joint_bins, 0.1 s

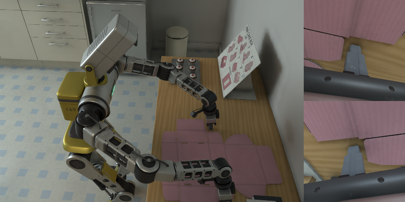R joints 81 35 -91 51 -106 74 -164, 618 -361 15, 18 -20 -96, -3 98 -21, 0. L joints 74 10 -77 57 64 -83 49, 590 69 14, 18 1 -98, -7 100 0, 0. Torso joints 368. Base. Camera 377 -956 1140, -7 73 -68, 100 9 -1

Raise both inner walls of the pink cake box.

128 128 128 128 128 128 128 0 128 128 128 128 128 128 128 0 128 128 128 128
